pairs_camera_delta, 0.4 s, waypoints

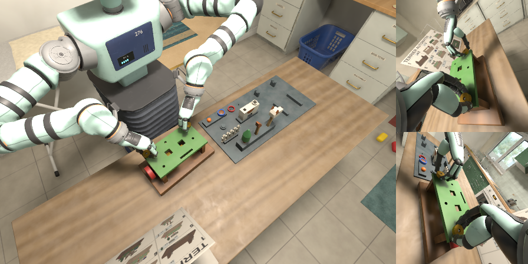R -165 66 649, 0 54 84, 97 20 -14, 18, tips 12 24 104, 20 54 105, 5 55 104. L -38 -29 708, 2 54 84, 31 -81 50, 17, tips 13 -25 104, 20 -54 105, 5 -55 105. Base. Camera 699, -1 -54 -84

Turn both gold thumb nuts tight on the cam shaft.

R: position x=+2 y=-2 z=+1 rotation rx=+0.7 ry=+26.9 rz=+41.1 grip=-16 thumb thumb_x=+3 thumb_y=+12 thumb_z=-3 index index_x=-1 index_y=-6 index_z=-2 middle middle_x=+0 middle_y=-6 middle_z=-2 | L: rotation rx=+0.5 ry=+26.1 rz=+40.9 grip=-14 thumb thumb_x=+0 thumb_y=-7 thumb_z=-2 index index_x=-1 index_y=+3 index_z=-1 middle middle_x=+1 middle_y=+5 middle_z=-2 | base forward=+0 left=+0 turn_left=+0.0
